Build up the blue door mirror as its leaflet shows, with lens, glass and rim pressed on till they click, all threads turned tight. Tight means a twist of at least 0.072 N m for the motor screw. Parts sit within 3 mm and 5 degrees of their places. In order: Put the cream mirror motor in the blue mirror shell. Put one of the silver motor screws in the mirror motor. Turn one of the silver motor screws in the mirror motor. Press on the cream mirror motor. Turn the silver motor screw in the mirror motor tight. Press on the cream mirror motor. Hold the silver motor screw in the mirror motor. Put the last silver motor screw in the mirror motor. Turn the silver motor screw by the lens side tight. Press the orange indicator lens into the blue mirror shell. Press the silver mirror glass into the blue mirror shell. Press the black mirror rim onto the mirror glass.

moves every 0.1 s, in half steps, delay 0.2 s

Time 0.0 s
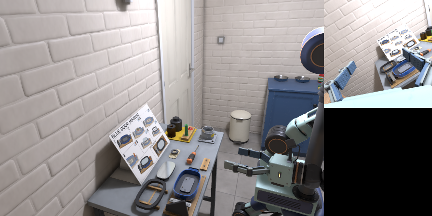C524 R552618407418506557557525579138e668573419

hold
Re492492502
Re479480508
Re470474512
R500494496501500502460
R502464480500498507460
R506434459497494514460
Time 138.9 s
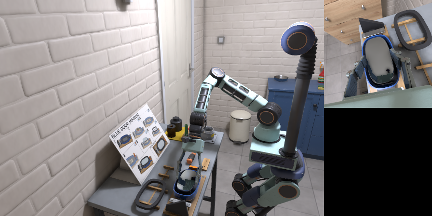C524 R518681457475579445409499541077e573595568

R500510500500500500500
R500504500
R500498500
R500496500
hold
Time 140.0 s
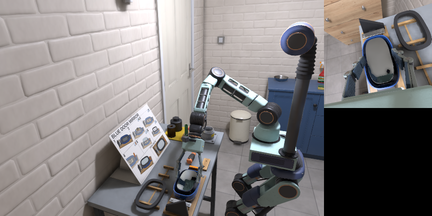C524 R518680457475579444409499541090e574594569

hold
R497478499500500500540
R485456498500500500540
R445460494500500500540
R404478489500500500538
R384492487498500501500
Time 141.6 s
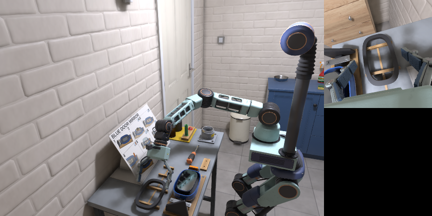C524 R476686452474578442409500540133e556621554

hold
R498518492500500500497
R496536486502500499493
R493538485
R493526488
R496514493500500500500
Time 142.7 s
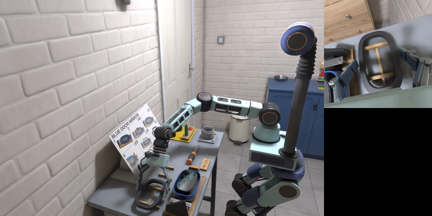C524 R475694449475578443409500541126e554626551

R500500500500500500469
hold
hold
hold
hold
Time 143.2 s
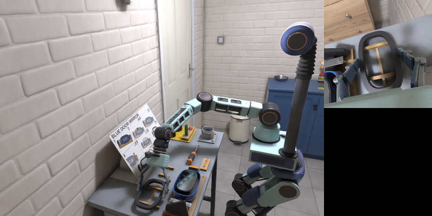C524 R475694449475578443409500541112e554626551

hold
R500500500
hold
R500488500
R500466500
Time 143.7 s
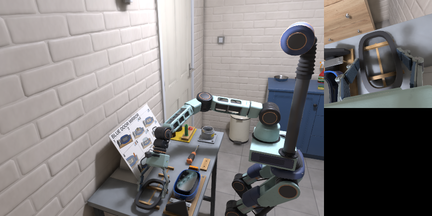C524 R475694449475578443409500541111e554626551

R500436500
R500408500
R511392503
R525392506
R550406509
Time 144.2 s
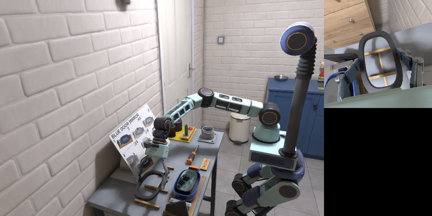C524 R475678449474578443409500541111e555619551

R578430513
R599458516
R609484517
R611508516
R607528517
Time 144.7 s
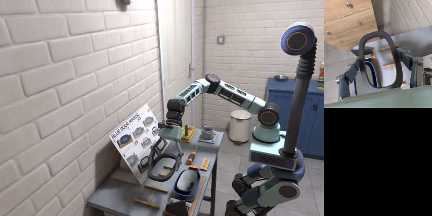C524 R494658452473578443409499541111e565602560

R587542515499498498500
R560552510
R534552505
R513544502
R503528501
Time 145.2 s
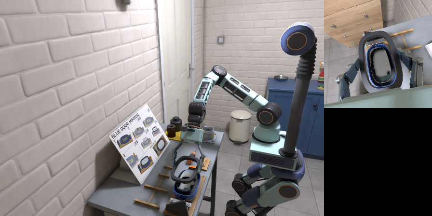C524 R517668456474578443409499541111e576592571

R500512500
hold
hold
R500510500
R500520500
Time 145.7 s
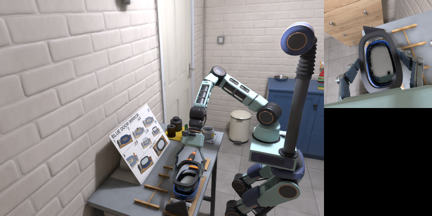C524 R518673456474578443409500541111e575594571

R500528500
R501530502
R501526502
R500522500
R500518500
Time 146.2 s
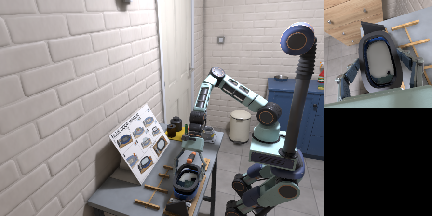C524 R518679456474578443409500540111e574595570

R500514500
R500510500
R500510500
R500512500
R501512502
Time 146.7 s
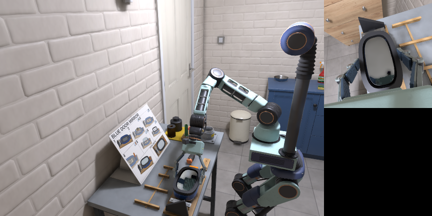C524 R518683456474578443409500540111e573596569

R501518502
R501522502
R501528502
R501532502
hold
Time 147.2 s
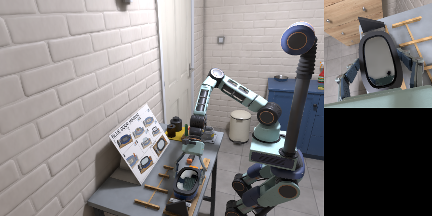C524 R518684456474577442409500540111e572596569

hold
R501534502
R501536502
R501538502
R501540502
hold
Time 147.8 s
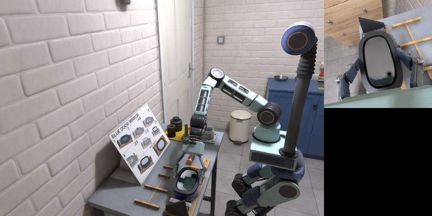C524 R518684456473576441409499540111e572596569

hold
R501524502503500498500
R500512500500500500500
R500504500
R500498500
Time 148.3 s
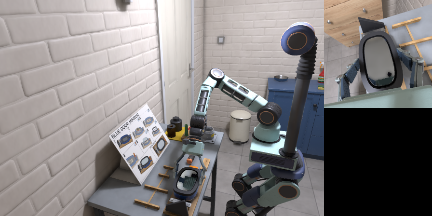C524 R518684456473576441409500540111e573596569

R500496500
hold
hold
R500500500
hold
hold
hold
R500500500500500500513
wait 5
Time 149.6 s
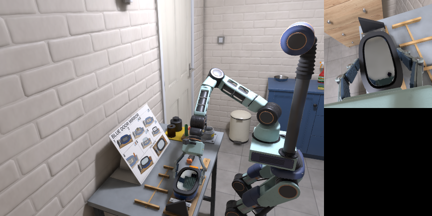C524 R518684456473576440409500540111e573596569

hold
hold
hold
hold
R500480500
R501456502
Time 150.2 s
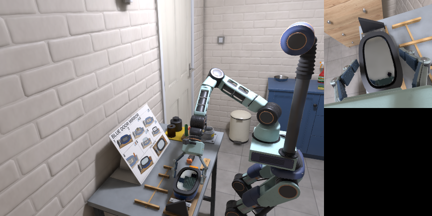C524 R518684456473576440409500540124e573596569

R504434510
R505418516
R510414524
R514422531
R515436533
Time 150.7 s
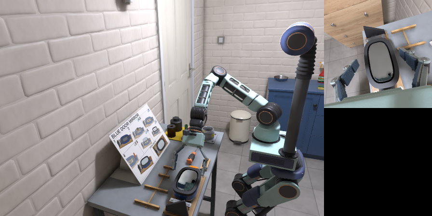C524 R518670458473576441409499541124e578593574

R512448528
R508462521
R506474513
R501488506
R501498502
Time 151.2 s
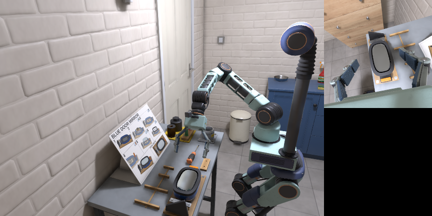C524 R522653466473576441409499541124e587591581

hold
hold
hold
hold
hold
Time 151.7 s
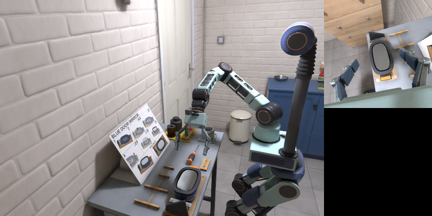C524 R523652466473576440409500541124e588591582

hold
hold
hold
hold
hold
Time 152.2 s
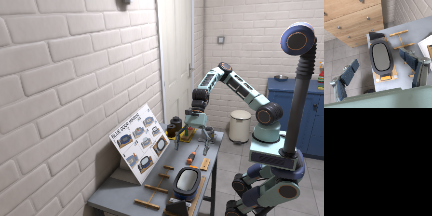C524 R523652466473576440409500541124e588591582

done
